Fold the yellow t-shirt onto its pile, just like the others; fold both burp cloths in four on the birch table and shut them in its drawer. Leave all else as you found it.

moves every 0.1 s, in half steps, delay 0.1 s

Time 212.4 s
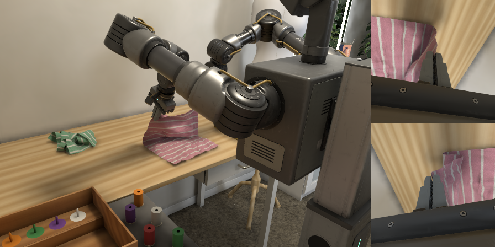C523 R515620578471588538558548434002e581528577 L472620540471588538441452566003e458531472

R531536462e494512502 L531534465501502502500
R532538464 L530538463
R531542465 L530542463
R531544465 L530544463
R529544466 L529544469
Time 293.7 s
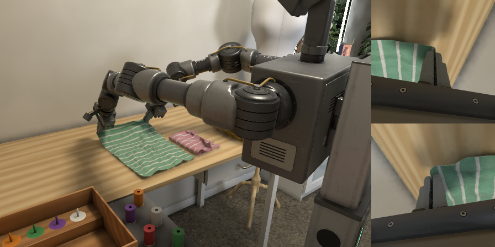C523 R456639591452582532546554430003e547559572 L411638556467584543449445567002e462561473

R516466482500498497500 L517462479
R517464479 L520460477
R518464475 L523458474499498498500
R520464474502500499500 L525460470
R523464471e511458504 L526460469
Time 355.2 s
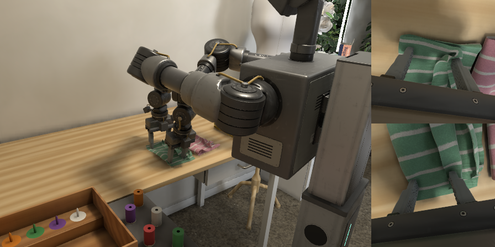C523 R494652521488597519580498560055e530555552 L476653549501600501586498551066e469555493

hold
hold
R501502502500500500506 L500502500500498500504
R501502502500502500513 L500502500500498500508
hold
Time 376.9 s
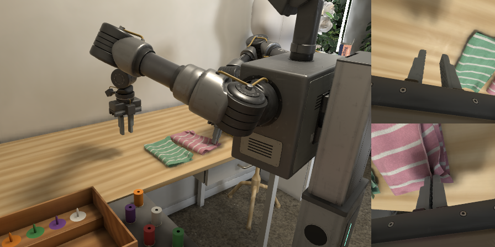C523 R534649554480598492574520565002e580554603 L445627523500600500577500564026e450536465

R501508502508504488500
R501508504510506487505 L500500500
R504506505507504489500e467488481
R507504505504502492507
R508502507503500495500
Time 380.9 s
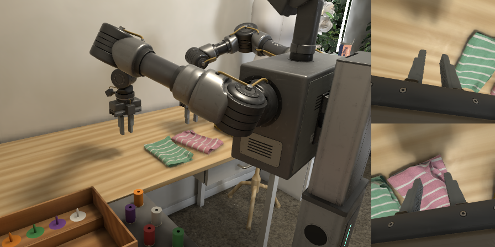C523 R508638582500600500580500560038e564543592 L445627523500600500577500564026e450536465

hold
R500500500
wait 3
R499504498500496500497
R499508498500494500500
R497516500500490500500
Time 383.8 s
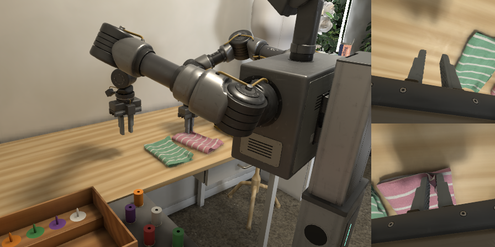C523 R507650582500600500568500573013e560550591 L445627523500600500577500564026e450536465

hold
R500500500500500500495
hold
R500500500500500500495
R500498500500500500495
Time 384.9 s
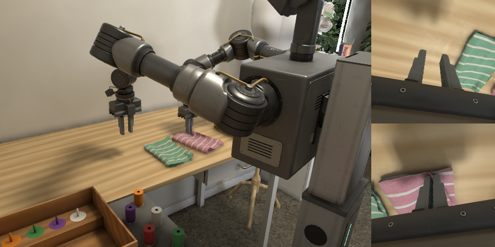C523 R507650582500600500568500573003e560550591 L445627523500600500577500564026e450536465

hold
hold
hold
hold
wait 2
R504498502500500503500
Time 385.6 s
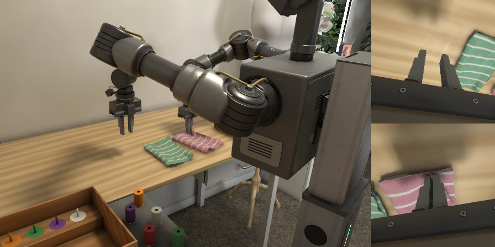C523 R507650582500600500568500573003e560550591 L445627523500600500577500564026e450536465

R507496505497502505500
R510494510493502508500
R512492511492504509500
R513494513492504509500
R513496513493504511500
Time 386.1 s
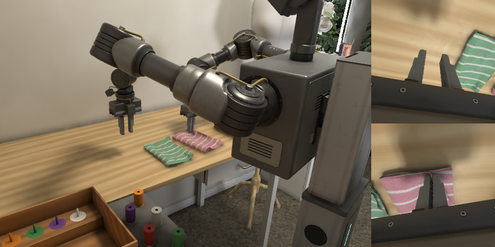C523 R509649584495600496570507571003e567550596 L445627523500600500577500564026e450536465

R513500513493504511500
R513504510493504511500
R512506508492502509500
R509506508493502508500
hold
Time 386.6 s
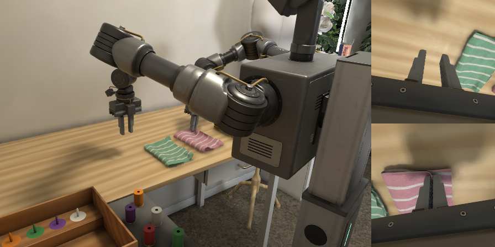C523 R512650587487599490570516569003e575552601 L445627523500600500577500564026e450536465

hold
hold
hold
R500500500500500500510
R501498502500500500504
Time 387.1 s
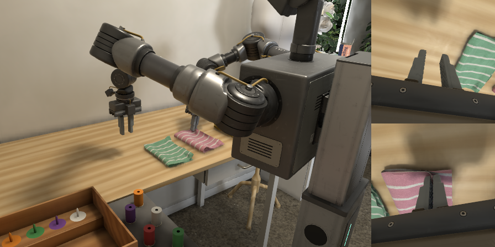C523 R512650587486598490571517569003e576552601 L445627523500600500577500564026e450536465

R501498502500500500507
hold
R502498499500500500511
R503498500
hold
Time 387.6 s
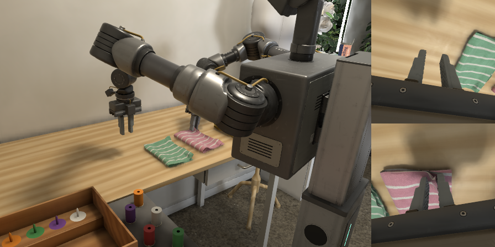C523 R512650587486598490571517569016e577552601 L445627523500600500577500564026e450536465

hold
R500494500500500497500
R499482498505502493500
R496474495508502491495
R494474492508502488500
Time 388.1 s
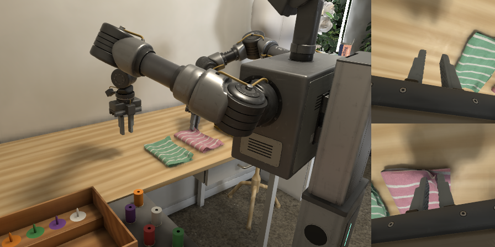C523 R512647587489599492572513569014e574550600 L445627523500600500577500564026e450536465

R491482492508504488495
R488490489510504487500
R489500486510504487500
R486506486509504485500
R485514484507504487500
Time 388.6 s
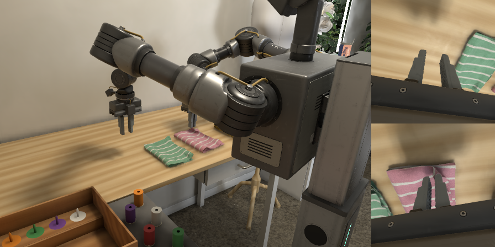C523 R510645584499600500574500567008e564547593 L445627523500600500577500564026e450536465

R483520483508502488500
R487522484507502492503
R494520492505500496503
R499516498502500499503
R500518500500500500497
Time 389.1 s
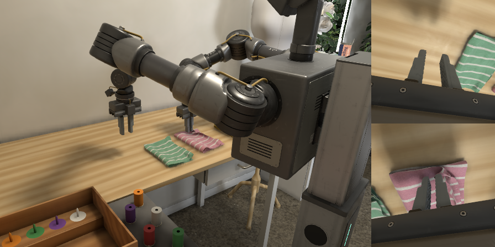C523 R507649582506600504575493566011e556550588 L445627523500600500577500564026e450536465

R500520500
R500518500
R503514500500500500506
R504506502
R507504502498500501512
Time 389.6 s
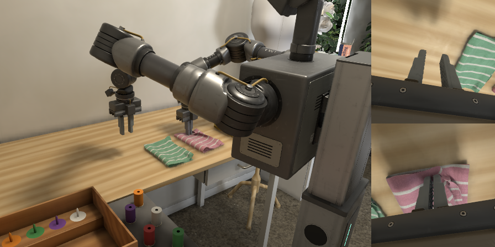C523 R507653582506600504575493566009e556553588 L445627523500600500577500564026e450536465

R507502505498500504500
R508502507498500504506e513494510
R508502507497500503500
R508502507498500501506
R508502507498500501500
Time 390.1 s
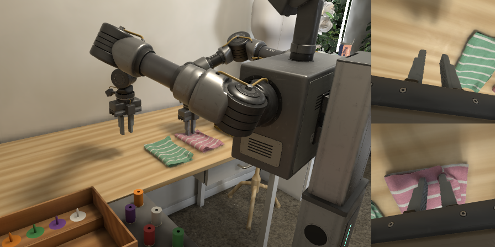C523 R509653583503600502575496566027e559552590 L445627523500600500577500564026e450536465

R506502508498500501507
R505502506
R507502505498500501506
R507502505
R508502507500500503506
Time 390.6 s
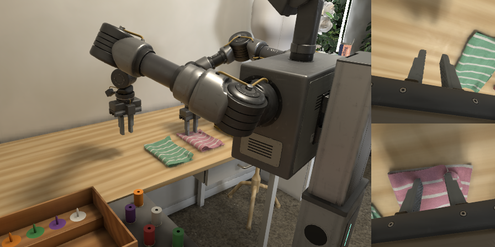C523 R510653584502600502575497566038e561552592 L445627523500600500577500564026e450536465

R508502507
R508502507500500500507
R507502505
R505502506500500500506
R508502507
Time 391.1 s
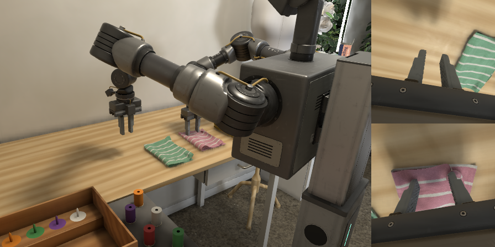C523 R511653585502600502575497566056e562551593 L445627523500600500577500564026e450536465

R508502507498500501507
R508502507
hold
R504502502
hold
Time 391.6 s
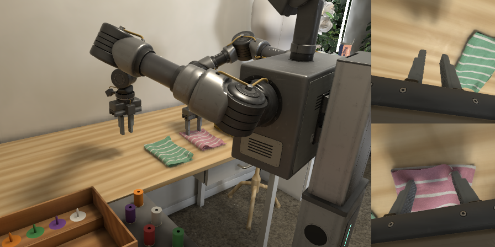C523 R513653586501600501575498566062e564551594 L445627523500600500577500564026e450536465

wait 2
R503502500502504499500
R502502499502508496505
hold
R497502497500504500509
R497502497500502500500
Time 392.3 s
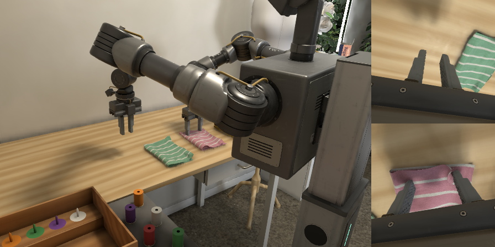C523 R513653586503600502577496563071e563551593 L445627523500600500577500564026e450536465

R497502497500502500505
R495502497
R495502497500502500505
R495502497
R497502497498502501505
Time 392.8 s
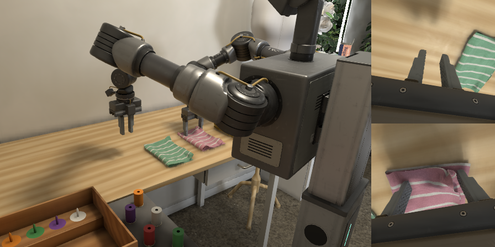C523 R512653586503600502578497562080e562552593 L445627523500600500577500564026e450536465

R497502497
R496502498500502500505
R495502497
R495502497500500500505
R497502497500500500500
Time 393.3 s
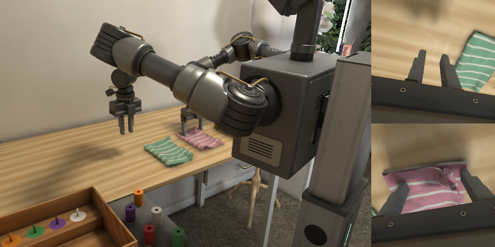C523 R511653585502600502579497561094e562552593 L445626523500600500577500564026e450536465

R497502497500502500505
R497502497
R496502498500502500505
R496502498
R496502498
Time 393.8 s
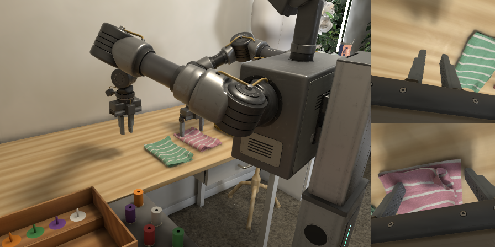C523 R510653585501600501580498561104e562552593 L445626523500600500577500564026e450536465

hold
hold
hold
R499488498 L509500505502490496500
R499476498498500501500 L520500509505480493503
R500468500 L528498513505472491500
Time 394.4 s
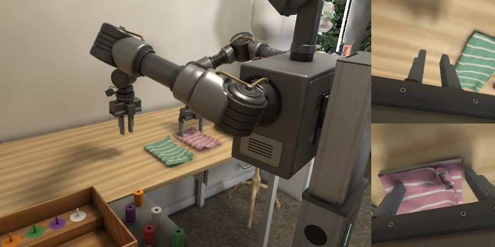C523 R510652584501600501580498561104e562551593 L446626524501600501574498567026e449537464

R503468500498500501493 L532498515505472491504
R503476500498500501500 L538498518505472491500
R503484500498500504484 L542500520505472491500
R503492500 L546502522506470488500e498508501
R504492499497500503490 L551502526504470486503e499512506
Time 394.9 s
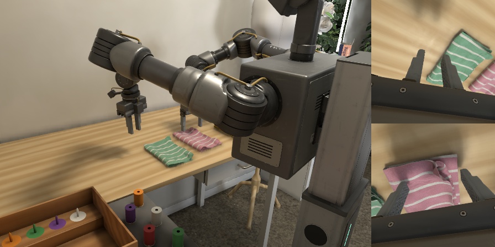C523 R510646584499600500580501561088e565548594 L455626528508599506556490582030e448540464

R504490499497500503500 L555502527504470486500
R504488499497500503488 L558504528504470486500
R504488499498500504500 L559508529503468485500
R504488499498500504490 L559508532502468486504
R506488501498500504500 L562512532502468486500
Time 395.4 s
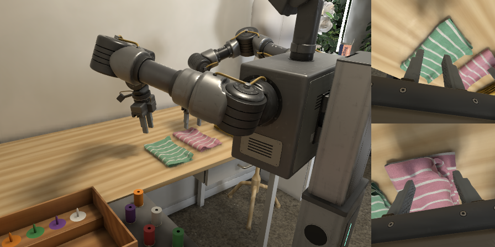C523 R511644584497600498579504561060e568547596 L468628534517598513532482593037e448545467

R507488499497500503491 L563512534502468486500
R507490499497500503500 L565516533502468483500
R504490499497500503493 L565516533501470482505
R503492500498500504500 L563520534501470482500
R502492499 L563520534499470483500
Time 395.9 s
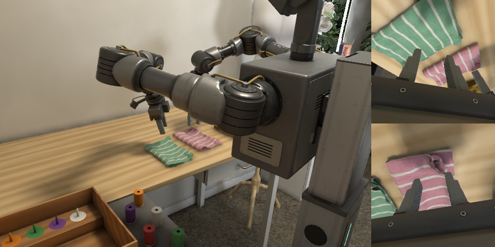C523 R513641584494600495579507560040e572545598 L483631543525595519504479598042e450553472

L562522535499470483500
L559524532499470483504
L556526532498470481500e513540520
R500500500 L554526529498472481500e512538518
L551524528498472481500
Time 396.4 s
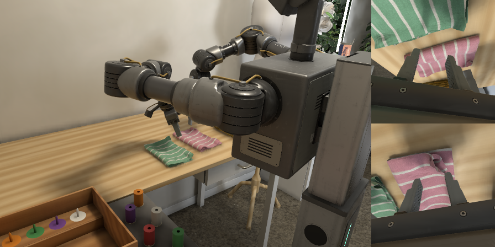C523 R513640584493600495579508560040e572545598 L497637551533591525477482596046e453563477

L550524527496472483500
L544522526496472483500
L540524524496474483504
L537524521495476481500
L532520518495476481500
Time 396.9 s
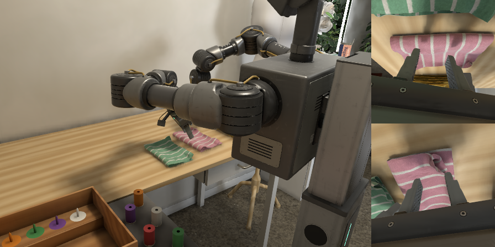C523 R513640584493600495579508560040e572545598 L508642557540586531454490588050e457573480

L528518516496476483500
L523516512497480484500
L515516509497486490500
L507516505
L504520502
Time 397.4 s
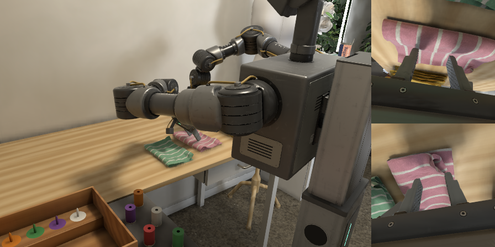C523 R513640584493600495579508560040e572545598 L513647560545582535440500580050e458581480

L503524500
L500524500
L500520500
L500512500
hold
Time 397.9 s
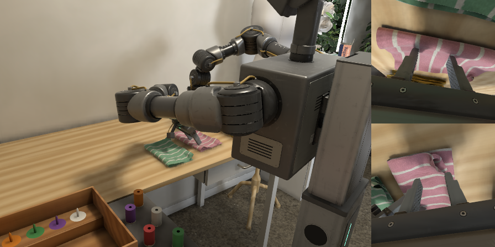C523 R513640584493600495579508560040e572545598 L514652561545582535440500580050e459584480

hold
R498502504
R496504508500498497495
R494508512502496496500 L500502500
R493512513503494495491
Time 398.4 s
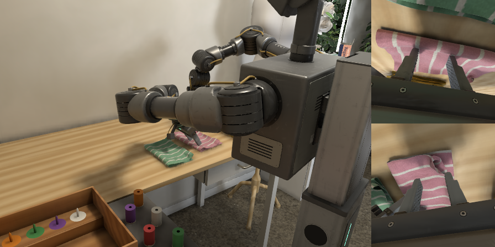C523 R512641585494600495579507561035e571546598 L514652561545582535440500580050e459584480

R493518513505494496500
R494524512505494496497
R496528511505494496500
R495530507503492495500e473510486
R498528504503494495500
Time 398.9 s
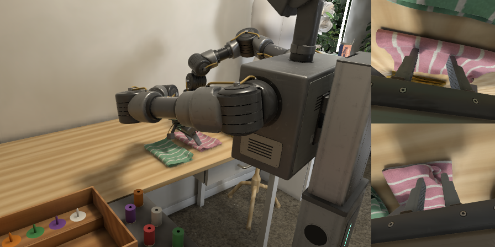C523 R511647588498600499575502566028e566548595 L514652561545582535440500580050e459584480

R498524501503496497500
R501516502503498497500
R500506500502500499497
R500500500500500500500
R500498500500500500494
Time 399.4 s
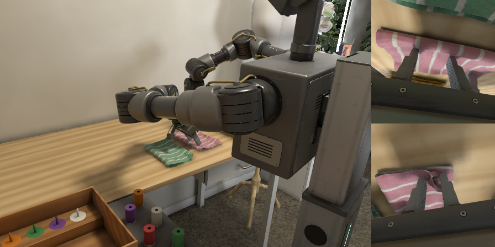C523 R511650588500600500574500567025e564550594 L514652561545582535440500580050e459583480

hold
R500500500
hold
R500500500500500500494
hold
hold
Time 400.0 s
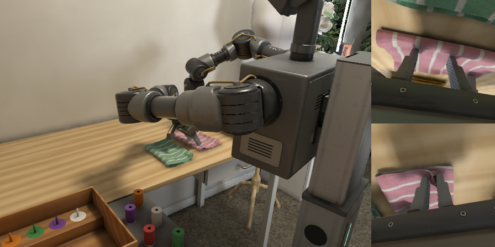C523 R511650588500600500574500567013e564550594 L514652561545582535440500580050e459583480

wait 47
R500500500500500500494
hold
hold
hold
R500500500500500500503
hold
R500500500500500500495
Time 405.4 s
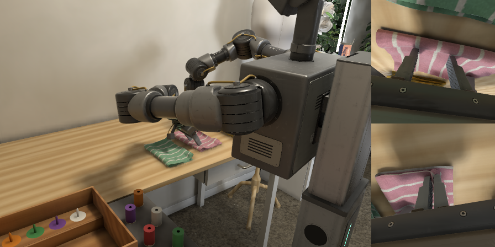C523 R511650588500600500574500567005e564550594 L514652561545582535440500580050e459583480

hold
hold
hold
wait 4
R501498502498500504500
R504496505495500507500
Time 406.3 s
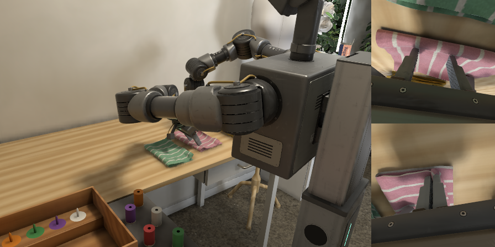C523 R511650588500600500574500567003e564550594 L514652561545582535440500580050e459583480

R509496508492500509500
R513496510490502513500
R513498510488502514500
R512500511487502516500
R512502511488502514500
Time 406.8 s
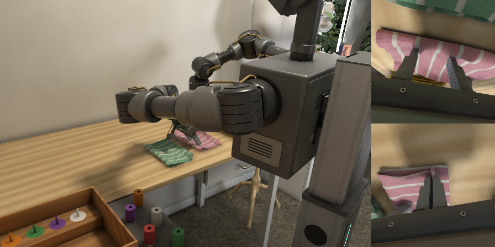C523 R513649590491599493574511566003e575551600 L514652561545582535440500580050e459584480

R510504510491502515500
R509506508492500512500
R506506508495500509500
R502504506497500505500
R500502503
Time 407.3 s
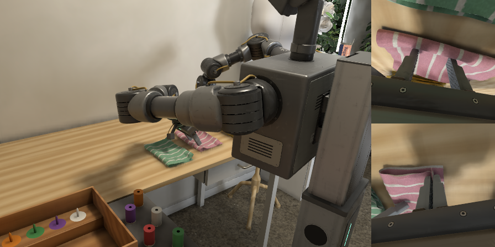C523 R515650592481597486573523564003e583554605 L514652561545582535440500580049e459584480

hold
hold
hold
R501500502500500500510
R503500503500500500514
R504500505
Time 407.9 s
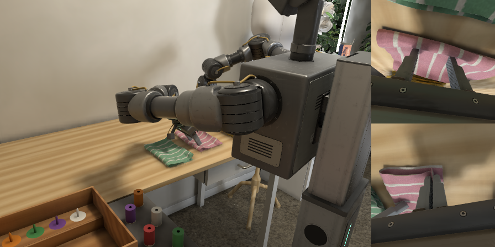C523 R515650592481597485573524564008e584554605 L514652561545582535440500580049e459584480

R504500505500500500517
R504500502
R504498502 L499500498500502500500
R503490500502502499500 L497490497500506503500
R501480502503506497500 L493476495498510507500
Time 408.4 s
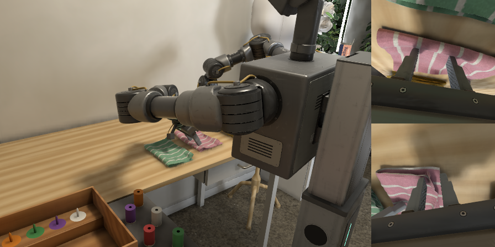C523 R516650593481597485573524564025e585554605 L514652560546582534441500581050e459583480

R502468499505508496500 L488460492498514510500
R504458499506510495500 L482452487494518512497
R507450497507512492500 L472446481494522515500
R512444496507516492500 L463442476493526516500
R519440495507516492500 L451440468494528518500
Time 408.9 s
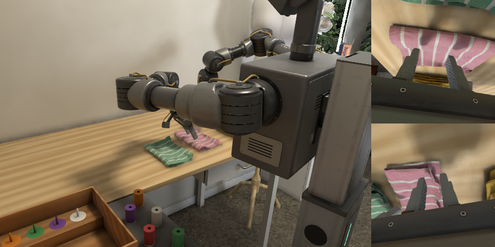C523 R517640593484598492580518558025e585546604 L508641557541588524454497589047e459570483

R523438494509516492500e505448491 L440438461494530518500
R528438493509518492500 L427440454494530518500e487418484
R532442492508518491500 L419444447492530519500e485418478
R537446491508516491500 L411450443492528519500e486422473
R539450492508516491500 L410456442494528518500e488420469
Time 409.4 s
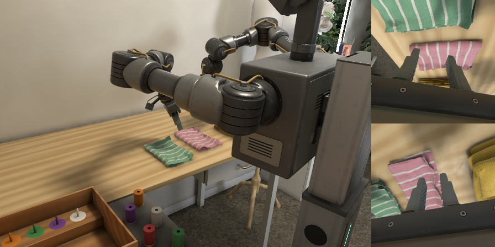C523 R524626591489599501588509547025e588535602 L491627546532594510477497597047e456551479

R539456492507514492500 L407462441495526517500e488422463
R537462491505512493500 L412466445494522515500
R531470491506510495500 L422474450494518512500
R523478494505508496500 L438480460495514509500e498458478
R513488497 L460490476e500466484
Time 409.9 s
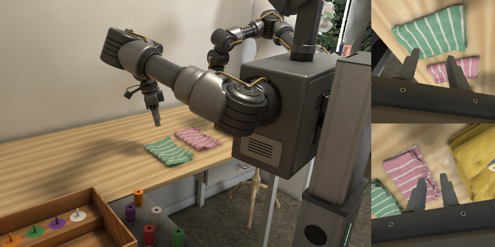C523 R532617589494600507592503538025e591528601 L472620533522598502495500600047e453537471

L484496490500504503500
R502500499
hold
hold
B496500500
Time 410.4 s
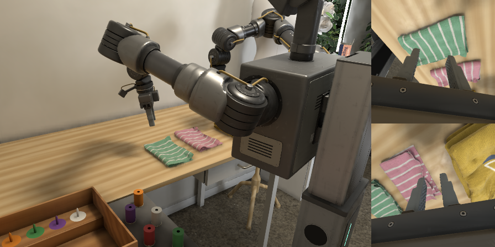C523 R533617589495600507593502538025e592527601 L470619532521598501497500600047e454534470

B484500500
B467500499
R506494495 B454500499
B449500499
B452500499
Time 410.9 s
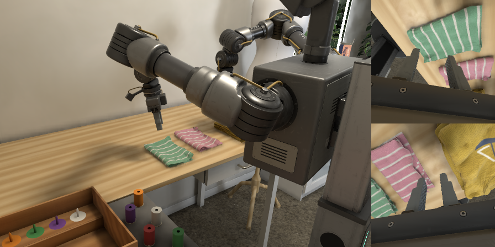C523 R546617578495600507593502538025e605527589 L483619521521598501497500600047e466534459

B463500499
B479500499
B489500496
B484500485
B468501471
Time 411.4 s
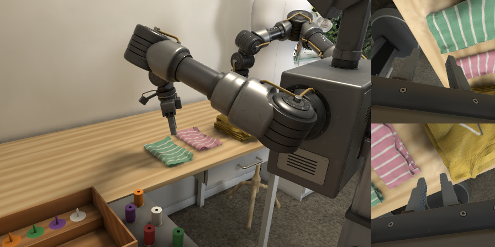C523 R556617571496600507593502536025e616527581 L492620514521598500498500600047e476535452

R512494493 L513492494 B453502459
R523490487 B446502454
B446502455
B453502460
B466501471
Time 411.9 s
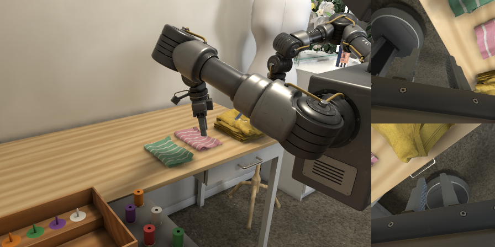C523 R599615555495599509598503521025e657527559 L526617510520598498514499599047e497534453

B483500487
R478518520 L479520519
hold
hold
hold
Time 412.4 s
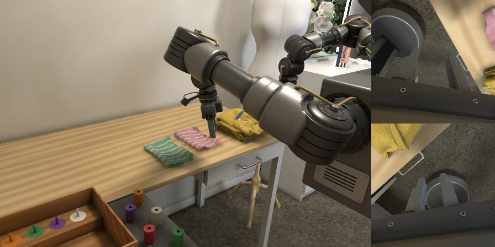C523 R601617555497600508598502519025e661528555 L528620511521598497516500599047e500535454

hold
hold
hold
hold
hold
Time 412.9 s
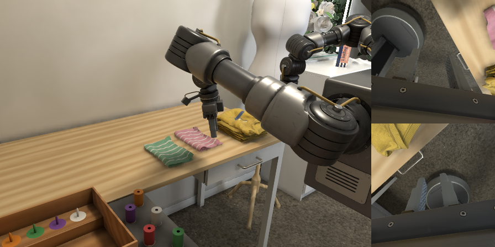C523 R601617555496600508598502519025e661528555 L528619511521598497516500599047e501535454

hold
hold
R499506496502508506500
R500512490506516511500
R500518484507522515500
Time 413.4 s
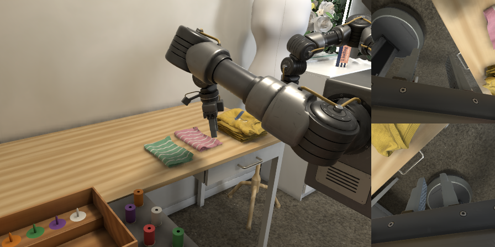C523 R601618554493599510599505514025e663528555 L528619511521598497516500599047e501535454

R499522483507524518500
R498528481507524518500
R496532483507524518500
R495534481505524519500
R494538479505526522500
